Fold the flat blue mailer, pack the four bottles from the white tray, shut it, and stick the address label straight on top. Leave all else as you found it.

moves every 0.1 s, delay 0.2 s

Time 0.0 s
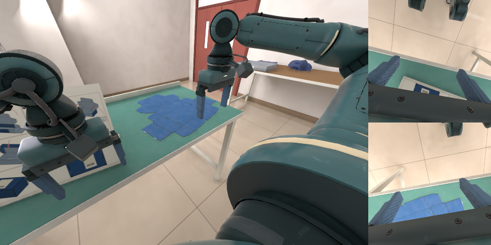C534 R523550342500600500423500436110e592508315 L450566293501600499424500435110e394520243 E459534

hold
R500498500 L500498500
R500494500e500494500 L500494500e500494500
R500488500e500488500 L500488500e500488500
R500483500e500483500 L500483500e500483500
R500479500e500480500 L500479500e500480500
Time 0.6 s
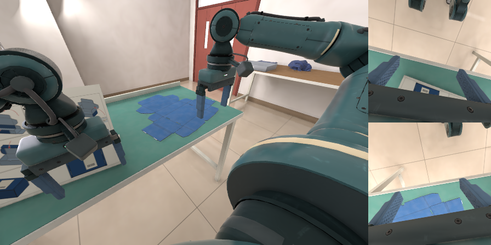C534 R523550342500600500423500436110e592508315 L450565293501600499424500435110e394521243 E459534

R500474500e499476499 L500474500e501476500
R500476500e499477499 L500476500e500477500
R500480500e500479500 L500479500e500480500
R500481500e500480500 L500481500e500480500
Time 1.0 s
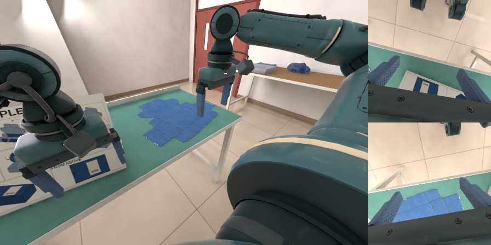C534 R523548342500600500423500436110e592507315 L449564293501600500424500435110e394519243 E459534

R500479500e500480500 L500480500e500480500
R500480500e500480500 L500481500e500480500
R500481500e500480500 L500480500e500480500
R500480500e500480500 L500479500e500480500
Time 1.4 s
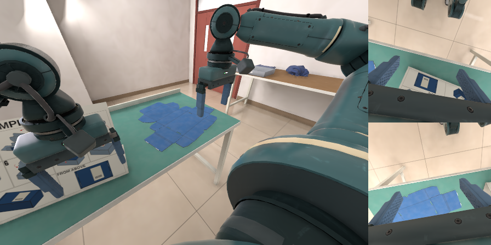C534 R523548342500600500423500436110e592507315 L449564293501600499424500435110e394519243 E459534

R500480500e500480500 L500480500e500481500
R500481500e500481500 L500481500e500481500
R500481500e500481500 L500481500e500481500
R500481500e500481500 L500481500e500481500
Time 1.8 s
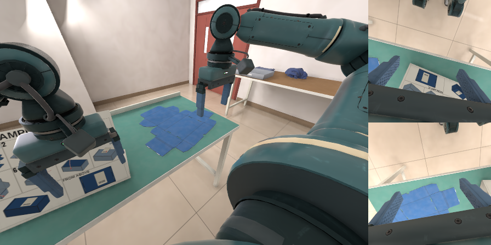C534 R523548342500600500423500436110e592507315 L449564293501600499424500435110e395519243 E459534

R500482500e500481500 L500482500e500481500
R500481500e500481500 L500482500e500481500
R500481500e500481500 L500481500e500481500
R500482500e500482501 L500482500e500481500
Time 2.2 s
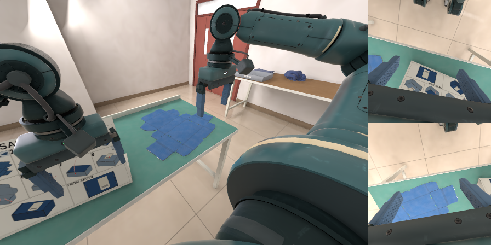C534 R523548342500600500423500436110e592507315 L449564293501600499424500435110e395519243 E459534

R500485500e501483501 L500485500e499483500
R500490500e501487501 L500490500e499487500
R500496500
hold
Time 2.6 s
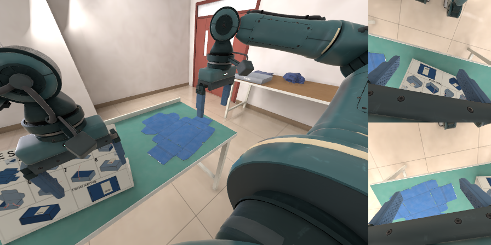C534 R523550342500600500423500436110e592508315 L450566293501600500424500435110e394520243 E459534

hold
hold
hold
hold
L501500499500499499500
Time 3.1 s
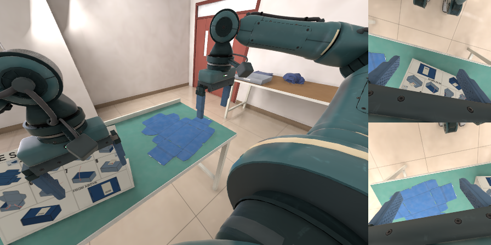C534 R523550342500600500423500436110e592508315 L450566293501600499424500435110e394520243 E459534

L502500499500498498500
L505501498499496496500
L508501496498493494500e497500497
L510501495497490492500e497498496
L513501494497488490500e496500495
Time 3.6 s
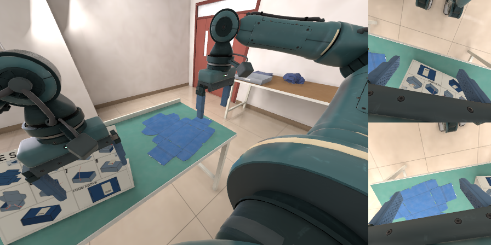C534 R523550342500600500423500436110e592508315 L451566292505600499427503431110e393521243 E459534

L516500492496486488500e494502493
L518498491494483485500e494502492
L521496491492480483500e494502492
L522494492489477482500e493503491
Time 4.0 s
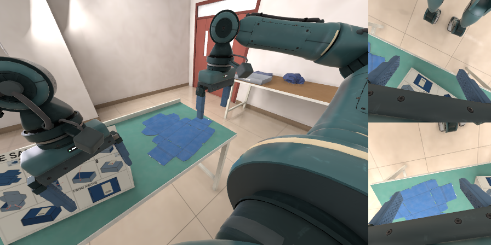C534 R523550342500600500423500436110e592508315 L457566289522598495443509418110e391521240 E459534

L523491492487474481500e492504490
L524487493484472480500e491505489
L524482494481471478500e491505488
L523478497478469477500e491504486
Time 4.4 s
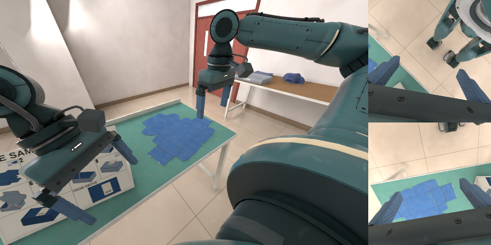C534 R523550342500600500423500436110e592508315 L467563285549587492479503402110e388523236 E459534

L521475500474467476500e491505485
L517471504470466474500e490505483
L512467509466465472500
L506464515463465471500
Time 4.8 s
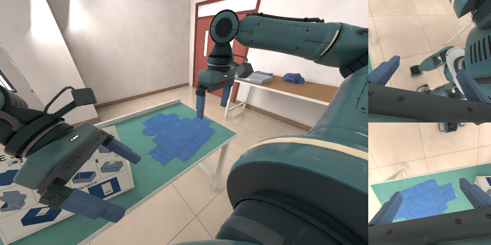C534 R523550342500600500423500436110e592508315 L477553285579561497522467408110e384524229 E459534

L498462521460465468500e491507481
L489462527457465465500
L477462534454464461500
L465465538454464458500
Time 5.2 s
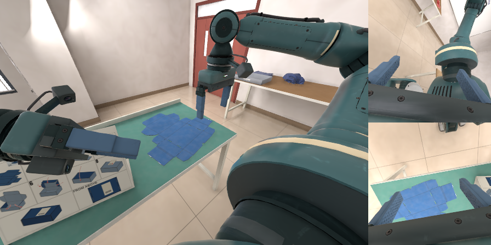C534 R523550342500600500423500436110e592508315 L478537292595524519530413461110e380527221 E459534

L454471540457465457500
L446478537462466459500
L440486532467467462500
L437494525471468465500
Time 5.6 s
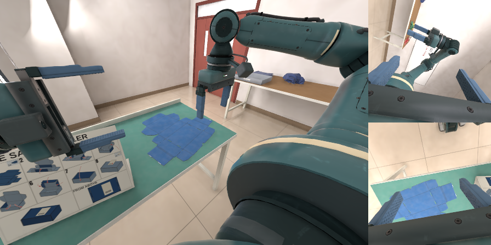C534 R523550342500600500423500436110e592508315 L464524307582498557481405524110e377529214 E459534

L436501517474469468500e497506482
L438508508477470472500e497507482
L441516500477471475500e498503482
L446520492477473477500e499501483
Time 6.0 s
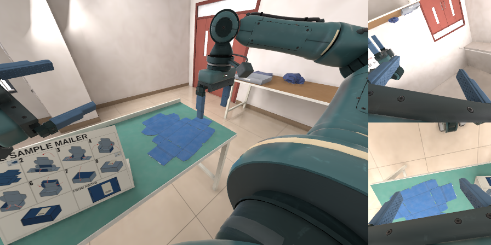C534 R523550342500600500423500436110e592508315 L434522318538500592418453534110e375531202 E459534

L452525484477475479500e499502483
L459529476477476480500e500501484
L466531470477478482500e500502484
L472530465477480484500e501501486
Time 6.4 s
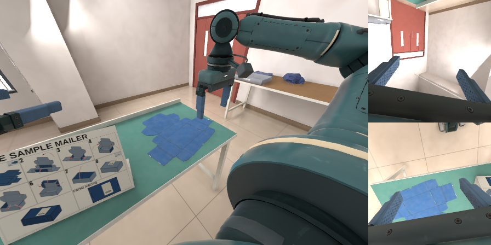C534 R523550342500600500423500436110e592508315 L414530315507522597401488510110e375532197 E459534

L478530462477481485500e501500488
L484528459478483486500e501501487
L489526457479485488500e502500488
L493523457479487490500e501501489
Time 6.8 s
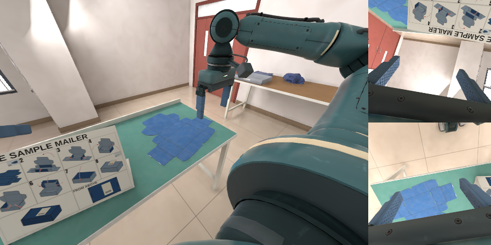C534 R523550342500600500423500436110e592508315 L400545298487559580404513475110e375533188 E459534

L496519458480488491500e501500491
L498516459482490492500e502500491
L500512461483491494500e501501493
L501510464485493495500
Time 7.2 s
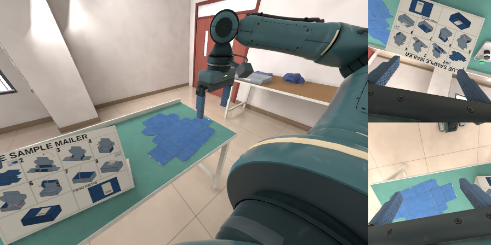C534 R523550342500600500423500436110e592508315 L398555279485581556413516453110e376533183 E459534

L502508468486494496500
L502505472488495496500
L501504477490496497500
L501503482492497498500
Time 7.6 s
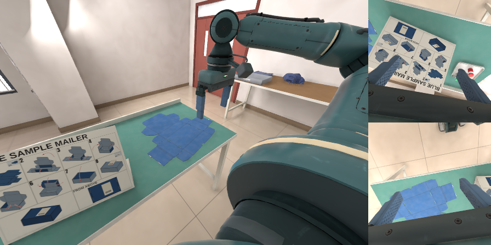C534 R523550342500600500423500436110e592508315 L398559263486593535420510441110e376533180 E459534

L501502486494498499500
L501500491496499499500
L500500496
L500500499
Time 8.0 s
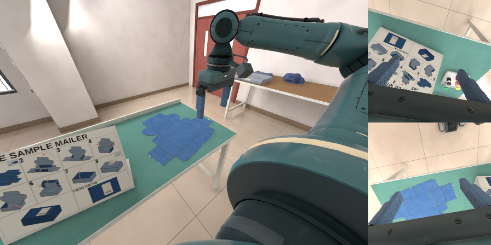C534 R523550342500600500423500436110e592508315 L399560256488596524423506437110e377533178 E459534

hold
hold
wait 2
R501501500500501501500
R503502501500502501500
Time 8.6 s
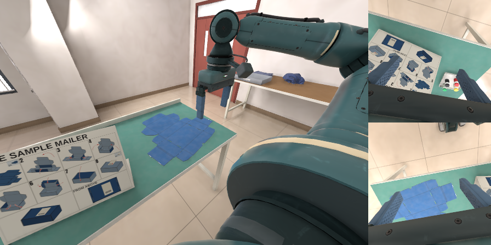C534 R523550342500600500423500436110e592508315 L399560255488596524423506437110e377533178 E459534

R505503502500503502500
R505504502499504503500e507510498
R505505501499505504500e508511497
R505506501499505504500
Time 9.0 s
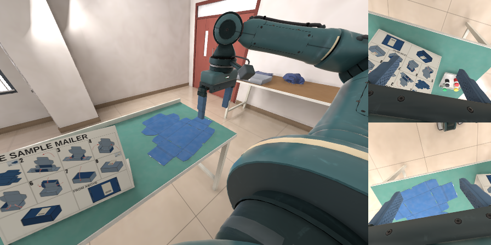C534 R525551343497600500421497439110e595512315 L399560255488596524423506437110e377533178 E459534

R504508501499505504500
R502510501499505505500
R500511500498505505500
R497512499498505505500e504523504
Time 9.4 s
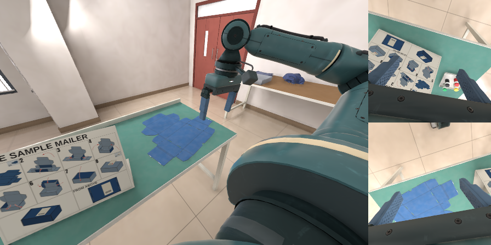C534 R527555343490599499416491446110e598520315 L399560255488596524423506437110e377533178 E459534

R493512499498504506500e502526506
R489511498498502506500e499527509
R485510497498501505500e494526513
R481510496499500504500e491524516
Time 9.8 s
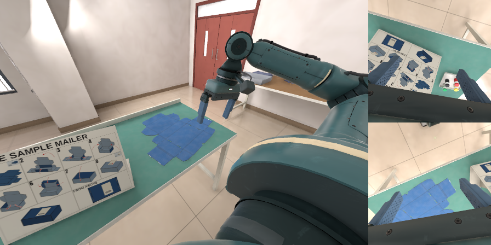C534 R524560343481598496415482451110e599531318 L399560255488596524423506437110e377533178 E459534

R478508495500499504500
R476505494500498504500e485519517
R475504493501497503500e481517519 Le500503501
R474502492503496502500e480509518 Le499504500
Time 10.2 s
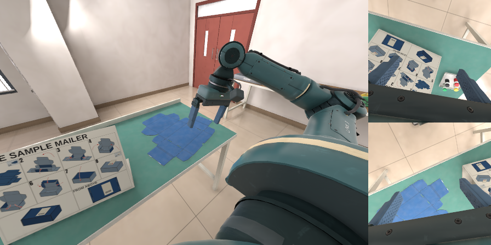C534 R515564341475597495417476450110e594541325 L399560255488596524423506437110e377533178 E459534

R474499492504496501500e479503518
R475497492504496500500e478499517 Le501498500
R477497491505495499500e477497517
R478496492506496499500e478494514 Le500500499
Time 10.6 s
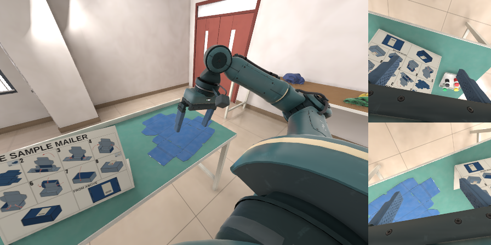C534 R505564338474597498420477445110e587544331 L399560255488596524423506437110e377533178 E459534

R480495492506496499500e480490512 Le500500501
R483495493506497499500e481490510
R486495494506497499500e483490508
R489496495506498499500e486487505
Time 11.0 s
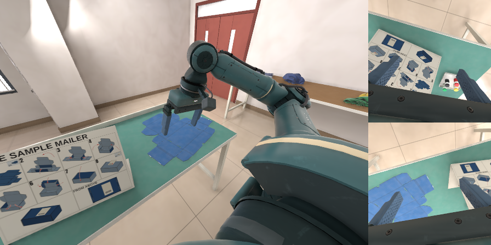C534 R495562334476597506423485438110e575540339 L399560255488596524423506437110e377533178 E459534

R491496495506498499500e489488504
R493496497505498499500e489490503
R494497498504499499500e491492503
R496498499e494496502
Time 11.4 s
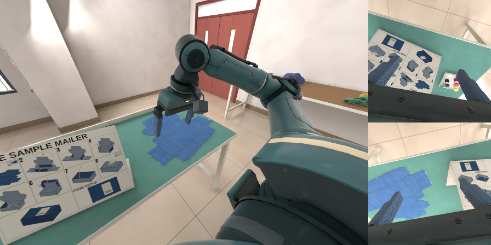C534 R491560333478597513425491435110e571536341 L399559255488596524423506437110e377533178 E459534

R498499499501500499500e497496501
Re499497500
hold
hold
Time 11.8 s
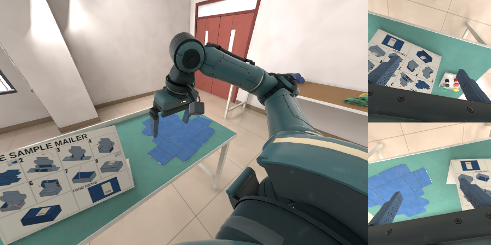C534 R489559332479596516425494434110e568533342 L399559255488596524423506437110e377533178 E459534

E503500
E520500
E550500
E584500
E613500
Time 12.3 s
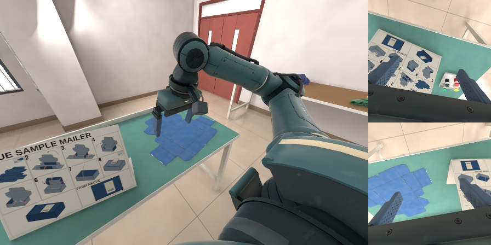C534 R497559333480597517420494440110e577533336 L401559263490596524418506443110e373533188 E464534

E628500
E627500
E610500
E579501
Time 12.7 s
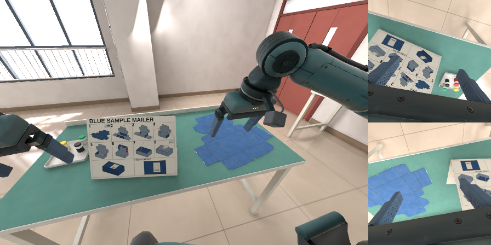C534 R548559320491597525401494487110e619533284 L430559306503596526401506490110e369533254 E493534

hold
hold
hold
hold
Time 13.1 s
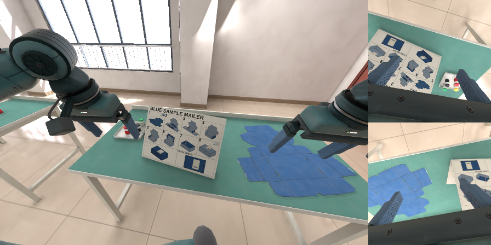C534 R571559304498597526401494514110e629533250 L453559322510596525402506517110e380533288 E508534

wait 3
E495505
E482523
E468542
E464548
